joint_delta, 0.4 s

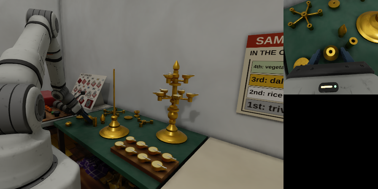R joints -54 46 107 -68 43 138, 493 359 29, 58 -28 -76, -43 -90 0, 67. Torso joints 449. Camera -26 -439 369, 78 59 -20, 61 -79 3

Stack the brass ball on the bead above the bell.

R501503498505497495471
